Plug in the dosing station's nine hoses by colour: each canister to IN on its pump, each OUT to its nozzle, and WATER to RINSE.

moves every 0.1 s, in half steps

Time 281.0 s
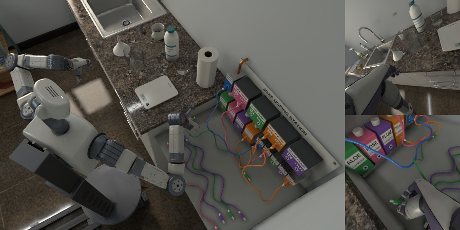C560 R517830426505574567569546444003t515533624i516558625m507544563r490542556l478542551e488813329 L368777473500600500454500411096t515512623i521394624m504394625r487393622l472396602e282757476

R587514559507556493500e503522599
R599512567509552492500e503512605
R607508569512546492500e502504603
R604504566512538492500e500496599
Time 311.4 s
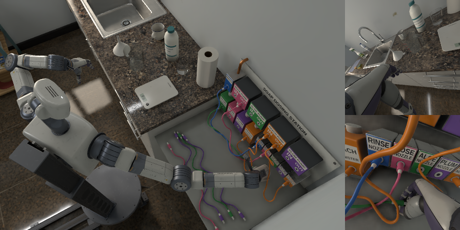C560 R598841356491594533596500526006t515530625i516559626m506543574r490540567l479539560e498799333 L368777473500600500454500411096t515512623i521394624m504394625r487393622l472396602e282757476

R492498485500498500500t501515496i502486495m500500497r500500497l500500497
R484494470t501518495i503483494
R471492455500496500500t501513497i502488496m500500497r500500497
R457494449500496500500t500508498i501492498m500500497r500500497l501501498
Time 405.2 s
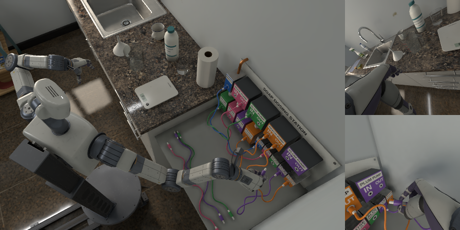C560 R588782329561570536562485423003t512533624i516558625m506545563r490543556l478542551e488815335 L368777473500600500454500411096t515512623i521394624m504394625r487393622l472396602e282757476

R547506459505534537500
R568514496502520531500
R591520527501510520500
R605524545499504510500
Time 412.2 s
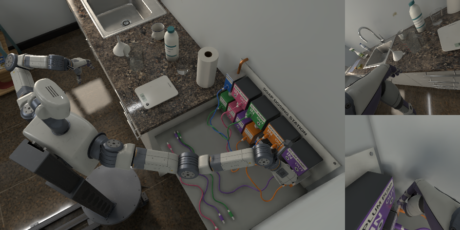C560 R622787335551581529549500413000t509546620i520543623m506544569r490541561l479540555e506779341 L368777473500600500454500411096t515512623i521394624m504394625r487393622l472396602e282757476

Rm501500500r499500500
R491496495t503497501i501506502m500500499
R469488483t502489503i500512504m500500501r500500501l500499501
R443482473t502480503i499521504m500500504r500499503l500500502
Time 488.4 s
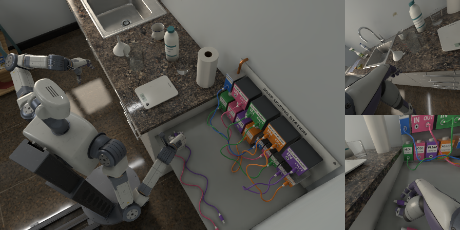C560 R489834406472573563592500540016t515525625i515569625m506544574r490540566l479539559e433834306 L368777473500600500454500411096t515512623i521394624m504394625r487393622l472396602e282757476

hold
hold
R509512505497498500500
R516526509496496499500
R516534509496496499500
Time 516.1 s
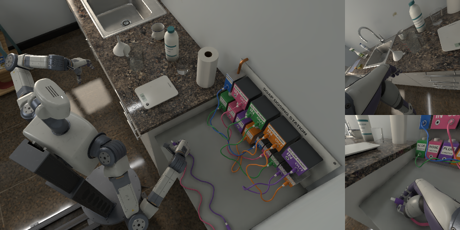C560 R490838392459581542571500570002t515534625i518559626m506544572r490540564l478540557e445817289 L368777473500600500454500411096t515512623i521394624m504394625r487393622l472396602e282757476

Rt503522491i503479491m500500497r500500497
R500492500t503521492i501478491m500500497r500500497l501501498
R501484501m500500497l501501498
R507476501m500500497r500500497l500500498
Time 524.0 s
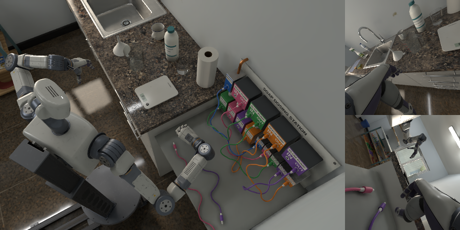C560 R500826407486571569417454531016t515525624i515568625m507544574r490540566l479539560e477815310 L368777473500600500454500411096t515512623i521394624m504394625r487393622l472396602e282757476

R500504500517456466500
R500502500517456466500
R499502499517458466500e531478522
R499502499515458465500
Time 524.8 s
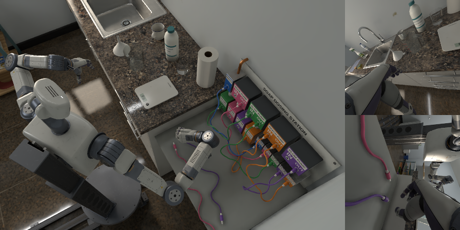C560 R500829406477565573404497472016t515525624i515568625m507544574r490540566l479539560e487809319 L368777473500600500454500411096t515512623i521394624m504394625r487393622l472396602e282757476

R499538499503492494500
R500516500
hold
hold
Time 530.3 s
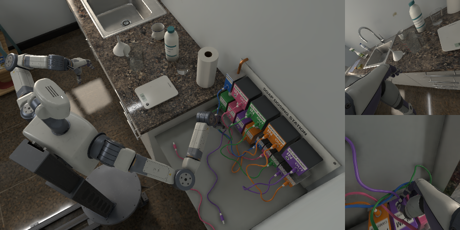C560 R564825411590543491469577556001t516536624i518559625m507545563r490543556l478542551e499795331 L368777473500600500454500411096t515512623i521394624m504394625r487393622l472396602e282757476

R535548509490498493500
R519528506493498496500
R507516501
hold
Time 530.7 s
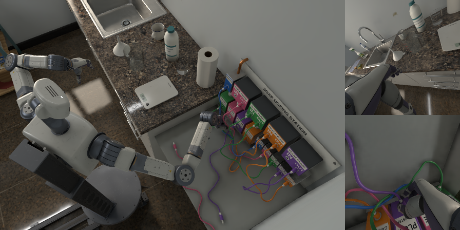C560 R570832413591539489472581552001t515536624i516559625m507545563r490543556l478542551e499798336 L367777473500600500454500411096t515512623i521394624m504394625r487393622l472396602e282757476

hold
hold
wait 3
R501512496496506502500
R503514494495516503500
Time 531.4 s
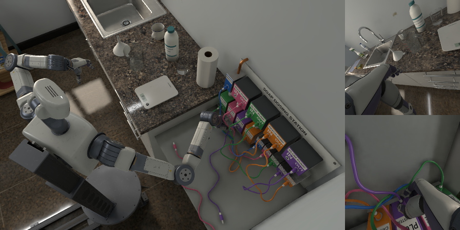C560 R570832412591540486473581552001t515536624i516559625m507545563r490543556l478542551e499798337 L367777473500600500454500411096t515512623i521394624m504394625r487393622l472396602e282757476

R501516496495520506500
R501516496495520506500
R501514496495512503500
hold
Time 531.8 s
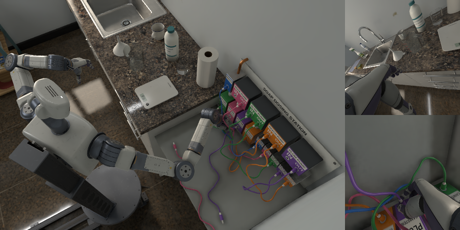C560 R570833411587542475476581554001t514536624i516559625m507545563r490543556l478542551e499800342 L367777473500600500454500411096t515512623i521394624m504394625r487393622l472396602e282757476

hold
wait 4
R503514500496500502500
R504516501495502503500
R507514504
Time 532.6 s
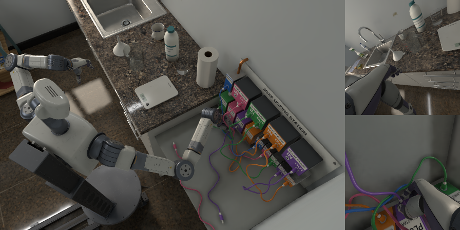C560 R571833412586543474476581554001t514536624i516559625m507545563r490543556l478542551e499800343 L367777473500600500454500411096t515512623i521394624m504394625r487393622l472396602e282757476

R509512502496500502500
R510512501
R510512501
hold
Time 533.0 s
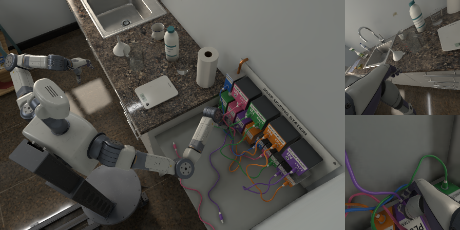C560 R573834413586544474475581554001t515536624i516559625m507545563r490543556l478542551e499800346 L367777473500600500454500411096t515512623i521394624m504394625r487393622l472396602e282757476

hold
hold
hold
R504510501t503526489i504473487
R509510505
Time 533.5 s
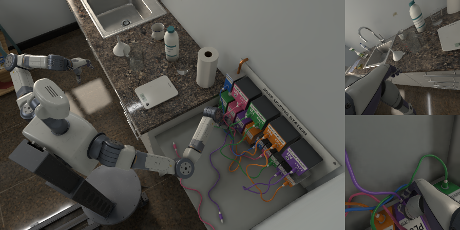C560 R573834413586544474475581554001t515536624i517559625m507545563r490543556l478542551e499800346 L367777473500600500454500411096t515512623i521394624m504394625r487393622l472396602e282757476

R512510505i504472487
R513510506t503526489
R513508506
R512510505
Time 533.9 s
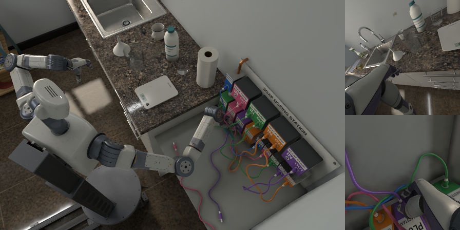C560 R574834414586544473475581553001t516536624i517559625m507545563r490543556l478542551e499800348 L367777473500600500454500411096t515512623i521394624m504394625r487393622l472396602e282757476

hold
hold
hold
R506510500t502524490i503475489m500500501r500500501l500500501
R501510499t500512496i501487495m500499505r500499502l500500503
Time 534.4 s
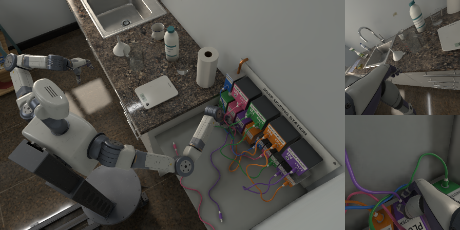C560 R574834414586544474475581553001t516536624i517559625m507545563r490543556l478542551e499800348 L367777473500600500454500411096t515512623i521394624m504394625r487393622l472396602e282757476

Rt499498500i499501499m499499509r500499505l501498506
R501510499499498499500t499493501i498506500m499499506r500498505l501498505
R497510495498490496500t499493501i498507500m500500504r500499505l500498504
R487510488501480493500t499494500m500500503r500499503l500499503
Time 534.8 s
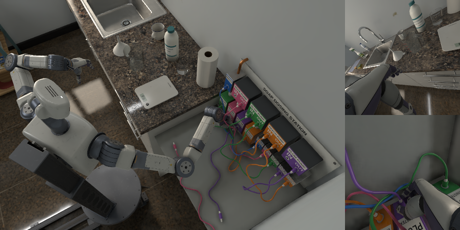C560 R574834414587543476475581553008t515530625i515563625m506544570r490541562l478540557e499800346 L367777473500600500454500411096t515512623i521394624m504394625r487393622l472396602e282757476

R481510485502474491500t500498500i499504500r500500502l500499504
R481508485501472490500i499503500m500500502r500500502l501500504
R487510491500482494500t500501500m500500502r500500502l501500504
R493510496r500500502
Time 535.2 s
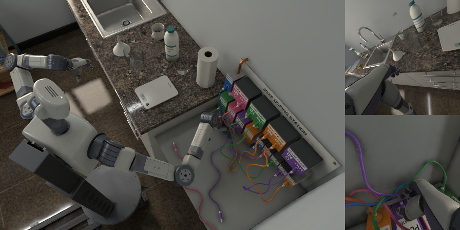C560 R571833412592538491471581551012t515528624i515567625m506544573r490541565l479539561e499798335 L367777473500600500454500411096t515512623i521394624m504394625r487393622l472396602e282757476

R497510500499496499500i499500500r500499501l501500501
R499508499i500499500r500499501
hold
Ri500499500
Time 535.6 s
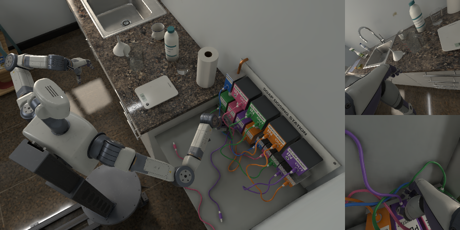C560 R571834412592538492471581551011t515529624i515566625m506544574r490540566l479539562e499798335 L367777473500600500454500411096t515512623i521394624m504394625r487393622l472396602e282757476

Ri500499500l500499499
Rt500505500i500495500l500500498
R499508499i501495500
R499506499497498497500t500505500i501495500l500500498
Rt500505500i501495500l500500499
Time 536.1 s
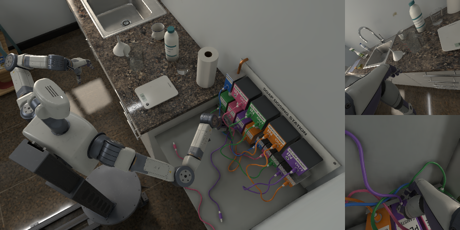C560 R571833412592538492471581551004t515533624i515561625m506544574r490540566l479539560e499798335 L368777473500600500454500411096t515512623i521394624m504394625r487393622l472396602e282757476

R499508499t500504500i501495500
Rt500504500i500495500
Rt500505500i500495500
Rt500501500i500498500
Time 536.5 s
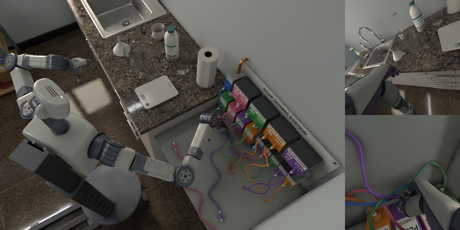C560 R571833412592537492472582550000t515536625i516557626m506544574r490540566l479539560e499798335 L368777473500600500454500411096t515512623i521394624m504394625r487393622l472396602e282757476

R500508500t501508497i502491497m500500499r500500499l500500499
Rt501516494i503484494m500500497r500500497l500500497
R504508501t502520493i504480492l501500497
R507506504m500500497r500500497
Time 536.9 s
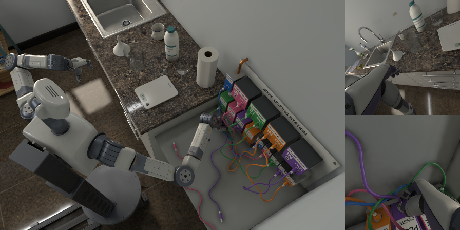C560 R571833412592537492472582550000t516538624i519555626m506544572r490540564l479539557e499798335 L368777473500600500454500411096t515512623i521394624m504394625r487393622l472396602e282757476

R512506505m500500497r500500497l501501497
R512508508i496484493m500500497r500500497
R513508509i494485493m500500497r500500497
R518508510m500500497r500500497l500500498
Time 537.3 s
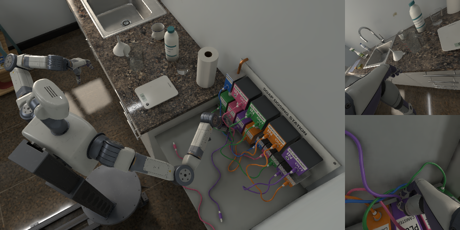C560 R572833413592537491472582550000t518540624i525553626m507544569r490540561l479540555e499798336 L367777472500600500454500411096t515512623i521394624m504394625r487393622l472396602e282757476

R519506512i496484493m500500497l500500498
R515504513m500500497r500501497l500500498
R512500513m500500497l500501498
hold
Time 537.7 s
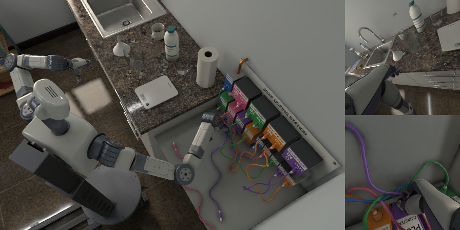C560 R574834413592537491472582549000t521544623i519551625m507544565r491541557l479540552e499798338 L368777472500600500454500411096t515512623i521394624m504394625r487393622l472396602e282757476

Rm500501498r499501499
Rl500501499
Rr499502499
hold
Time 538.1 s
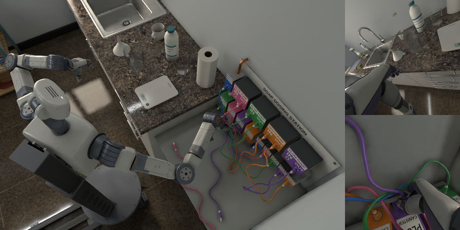C560 R575834413592537491472582549000t522544623i519551625m507545563r490542556l478542551e499798338 L368777472500600500454500411096t515512623i521394624m504394625r487393622l472396602e282757476

hold
R499500501500500500500
hold
hold
Ri500485493
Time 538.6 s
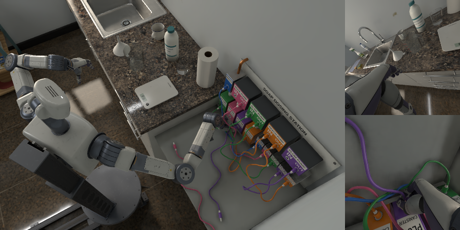C560 R575834413592537491472582550000t521545623i519552625m507545563r490543556l478542551e499798338 L368777473500600500454500411096t515512623i521394624m504394625r487393622l472396602e282757476

R500500500500500500500
hold
hold
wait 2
R500500500500500500500
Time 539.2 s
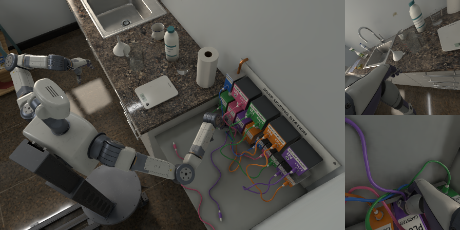C560 R575834412592537490472582550000t520545623i516553625m507545563r490543556l478542551e499798338 L368777473500600500454500411096t515512623i521394624m504394625r487393622l472396602e282757476

hold
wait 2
Rt497510496i503485494
Rt496502498i501494497m500499503r500499502l501499502
Rt495490501i499505500m500500506r500498506l501498506
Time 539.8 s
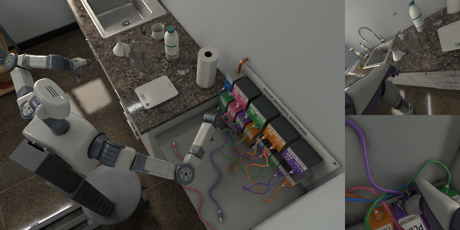C560 R575834412592538490472582550000t520545623i518553625m507544563r490542556l478542551e499798338 L368777473500600500454500411096t515512623i521394624m504394625r487393622l472396602e282757476

Rt495484501i498512500m500498509r500498509
Ri498512500m500500505
Rt499492501i498511500r500500504l500499503
Ri499507500m500500502r500500502l500499504
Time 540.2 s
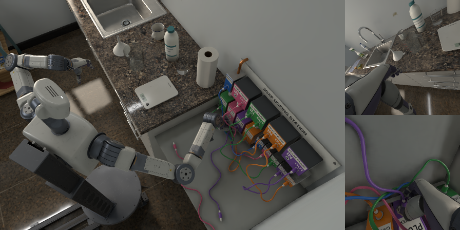C560 R575834412592538490472582550009t515530624i515565625m507544571r490540565l479540557e499798338 L368777473500600500454500411096t515512623i521394624m504394625r487393622l472396602e282757476

Ri499505500m500500502l500500504
R500502503l501500504
R496500510500498500500i499501500m499500502l501500501
R491500513501496499500i500499501l500500499
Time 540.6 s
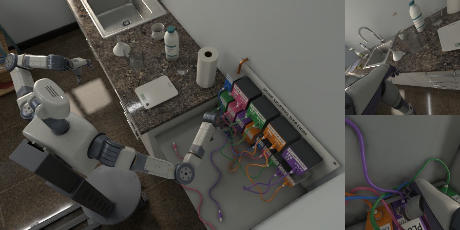C560 R575834413592538491472582550012t515529624i515569625m507544573r490540566l479539562e499798338 L368777473500600500454500411096t515512623i521394624m504394625r487393622l472396602e282757476

R488500505i500498501
R486502495499498499500m500500501
R484504488i500497500
R484504491
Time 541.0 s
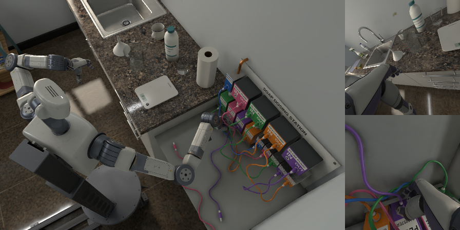C560 R572834413593537492471582549011t515529624i515567626m506543574r490540566l478539560e499798336 L368777473500600500454500411096t515512623i521394624m504394625r487393622l472396602e282757476

Ri500497499
hold
R501502499
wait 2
R501498499501500499500t500503500i500497500
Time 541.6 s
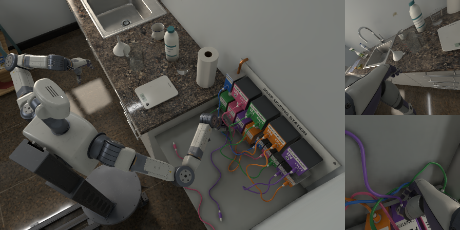C560 R570834412592537492471582549009t515529624i515564625m506543574r490540566l478539560e499798335 L368777473500600500454500411096t515512623i521394624m504394625r487393622l472396602e282757476

R503496500504502498500t500505500i500496500
Rt500505500
Rt500505500i501496500
Rt500505500i501496500
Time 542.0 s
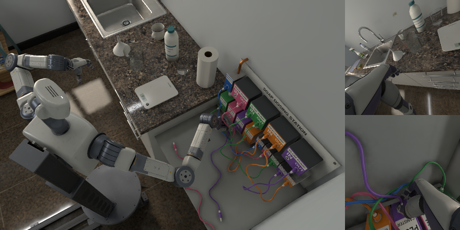C560 R571833412592537492472581551002t515534625i516560625m506543574r490540566l478539560e499798334 L368777473500600500454500411096t515512623i521394624m504394625r487393622l472396602e282757476

Rt500505500
Rt500505500i500496500
Rt500500499i500496501
Rt500503499i500499500
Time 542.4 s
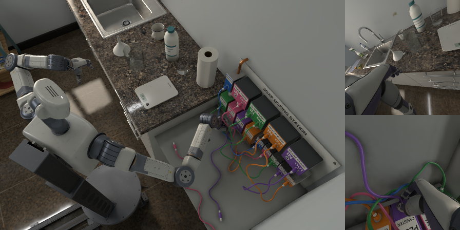C560 R571833412592537492472581551000t515537625i516557626m506543575r490540566l478539560e499798334 L368777473500600500454500411096t515512623i521394624m504394625r487393622l472396602e282757476

R504500501t500511497i501491497m500500498r500500499l501500498
R507500504t501518495i503484493m500500497r500500497l501500497
R513498506t502522493i504481492m500500497
R516498509t501522492m500500497r500500497l501500497
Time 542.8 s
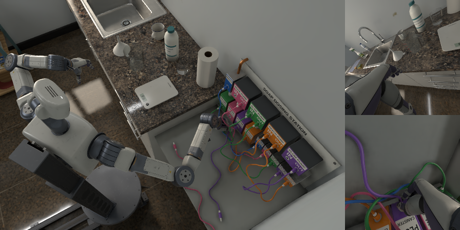C560 R571833412592537492472581551000t517540625i518555626m506543572r490540564l479539558e499798335 L367777473500600500454500411096t515512623i521394624m504394625r487393622l472396602e282757476

R516500509m500500497r500500497
R515500511m500500497l501500497
R516500512i494487494m500500497r500500497
R518500513t498518493m500500497l500500498
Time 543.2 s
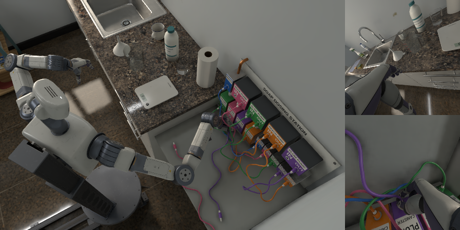C560 R572833413592537491472581551000t519542624i525550625m506543569r490540561l479539555e499798337 L367777472500600500454500411096t515512623i521394624m504394625r487393622l472396602e282757476

R518500513i496486493m500500497r500501497l500500498
Rm500500497l500501498
Rm500500497r500501498
Rm500501498r500501498l500501499
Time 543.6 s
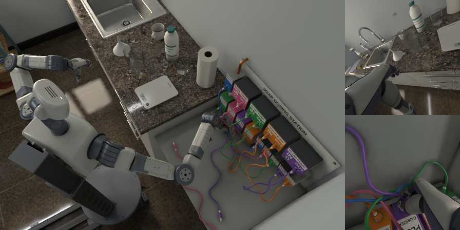C560 R573834413592538491471582550000t519542625i517550624m506544564r490541558l479540552e499798337 L367777472500600500454500411096t515512623i521394624m504394625r487393622l472396602e282757476

Rm500501498l500501499
Rm500501499r500501499
Rr499501499l500501499
Rr499502499
R518492516
R524496516
R525496514
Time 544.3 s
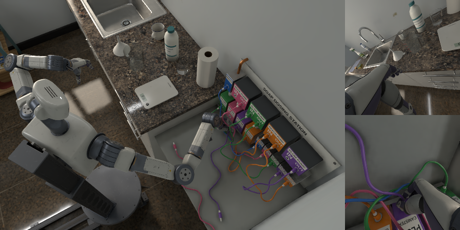C560 R574834413592538491471581550000t519541625i517550624m506545563r490543556l478542551e499798338 L367777472500600500454500411096t515512623i521394624m504394625r487393622l472396602e282757476

R524496516
hold
hold
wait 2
R505492510
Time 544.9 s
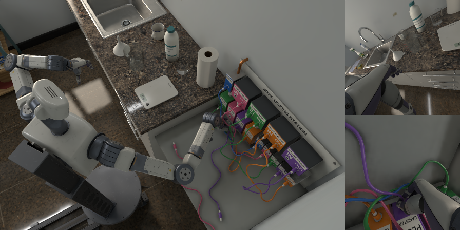C560 R574834413592538491471581550000t519541625i518550624m506545563r490543556l478542551e499799338 L367777472500600500454500411096t515512623i521394624m504394625r487393622l472396602e282757476

R493490507
R488492505
R486494504i502486494
R487496502
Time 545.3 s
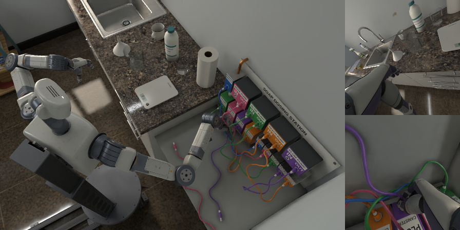C560 R573834413592537491472581551000t518542624i517552625m506545563r490543556l478542551e499798336 L368777473500600500454500411096t515512623i521394624m504394625r487393622l472396602e282757476

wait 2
R492496506
hold
R497498500500500500500
hold
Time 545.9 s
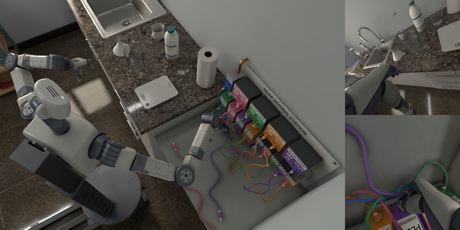C560 R573834412592537491472581551000t517544624i517550624m506545563r490543556l478542551e499798335 L368777473500600500454500411096t515512623i521394624m504394625r487393622l472396602e282757476

hold
hold
R500500500500500500500
hold
hold
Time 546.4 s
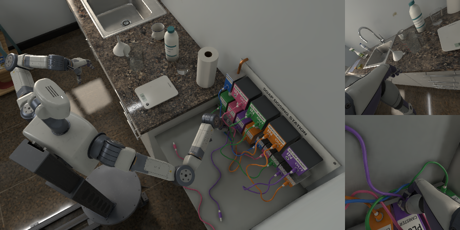C560 R573834412592538491472581551000t516545624i517549624m506545563r490543556l478542551e499798336 L368777473500600500454500411096t515512623i521394624m504394625r487393622l472396602e282757476

hold
hold
R496498502t500512495i502490496m500500501r500500501
R492496506500498497500t499500498i500501499m500498503r500498503l501498502
R489496506t499486501i498514501m500500506r501497506l500499505
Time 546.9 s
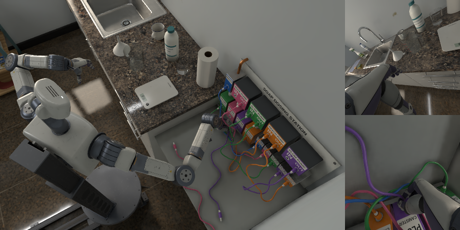C560 R573834412592537491472582551000t517543623i518550624m506544565r490542558l478540552e499798336 L368777473500600500454500411096t515512623i521394624m504394625r487393622l472396602e282757476

Rt498481501i497519501m500499508r500498509l501498505
R493496505500498500500t498481501i497520502m500500505l500499504
Rt499489500i498514500l500500502
Rt500497500i499509500m500500502l500500502
